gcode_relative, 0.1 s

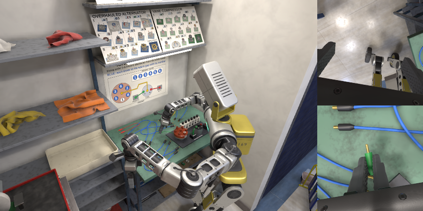R 392 -297 80, 33 12 -94, 10 -99 -9, 10. L 495 278 270, 0 0 -100, 0 -100 0, 110. Base. Camera 342 911 1043, 4 -86 -52, -100 -5 -1

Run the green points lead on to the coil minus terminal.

T1 G91 G1 X-9.7 Y-4.7 Z8.3 A3.5 B3.1 C-3.7 S0.0
